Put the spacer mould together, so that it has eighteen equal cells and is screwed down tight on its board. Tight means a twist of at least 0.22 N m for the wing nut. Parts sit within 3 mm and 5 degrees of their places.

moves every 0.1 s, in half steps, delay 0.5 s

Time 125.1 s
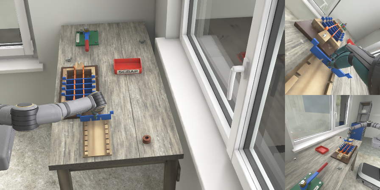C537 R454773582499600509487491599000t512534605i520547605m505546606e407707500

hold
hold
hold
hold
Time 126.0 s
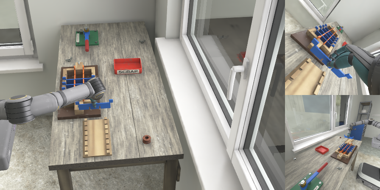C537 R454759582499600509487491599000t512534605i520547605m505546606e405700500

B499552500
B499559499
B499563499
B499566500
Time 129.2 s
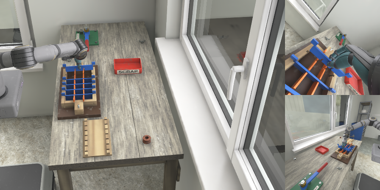C537 R425764665498600507485493599000t512534605i520546605m507546606e390695575

R500502500500502500500
R498508501499504498500
R495514503499506498500
R495520503
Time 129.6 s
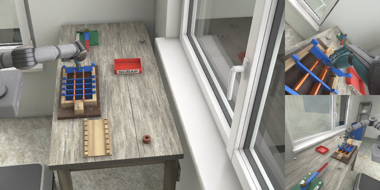C537 R425765665498600507485493599000t512534605i520546605m507546606e390695575

R497522502
R498522501500502500500
R500518500
R500514500
R500508500
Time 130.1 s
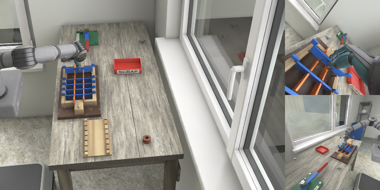C537 R425766665499600507487493599000t512534605i520546605m507546606e390695576

hold
hold
Rt502516494
hold
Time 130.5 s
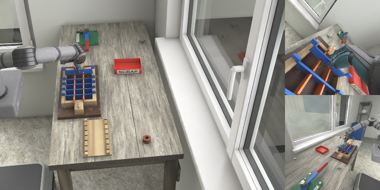C537 R424770666499600507488493599000t512534605i520546605m507546606e391696576

hold
R500506500
R500514500
R500524500
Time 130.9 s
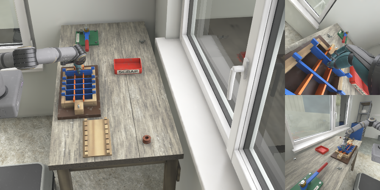C537 R424771666499600506488493599000t512534605i520546605m507546606e391696576

R502528499
R501526497
R499520498
hold
R500504500
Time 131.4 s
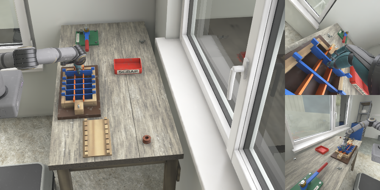C537 R424772666499600507488493599000t512534605i520546605m507546606e391697576

hold
hold
Rt501512496i499495498m499494497
Rt500504499i500498499m499498499
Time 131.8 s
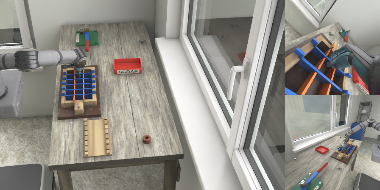C537 R424776666499600507488493599000t512534605i520546605m507546606e392699577

Rt500499500i500501500m500501500
Rt500499500i500501500m500501500
Rt500498500i500502500m500502500
Rt500498500i500503500m500502500
Rt500494499i500506500m500505499
Rt500494499
Rt500496499i500502500m499503499
Rm499501500
hold
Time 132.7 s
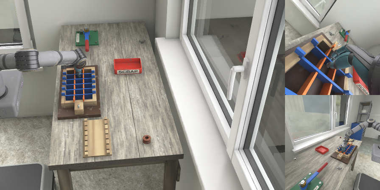C537 R424776666499600507488493599005t512531606i520548605m506549606e392699577

hold
R500490500
R500478500
R500458500
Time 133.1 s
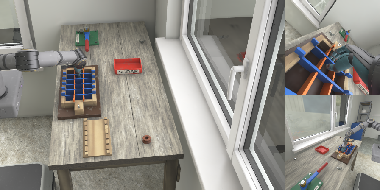C537 R424776666499600507488493599015t512526604i520553605m506553605e392699577

R498444504
R492438518499494498500
R483444539499486498500t500497500i500503500m500503500
R469458571497474499500t500492500i500508500m500508500
R458476597496464500500e529512576
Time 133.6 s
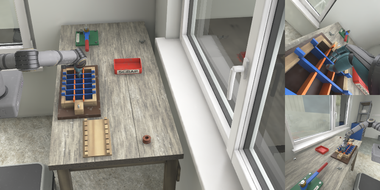C537 R424774666499600507488493599015t512526604i520553605m506553605e391698577

R449488616496458500500e534524598
R445496625496454500500e532534610
R442498629496454498500
R440500630496454498500
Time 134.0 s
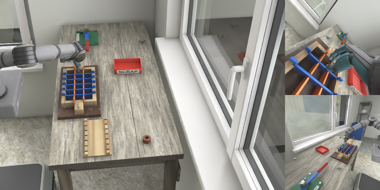C537 R423765669500600506484494599018t512524604i520554605m506555605e391694580

R442500629496454498500
R444504624496456498500
R452514603498462497500
R462524579499472498500
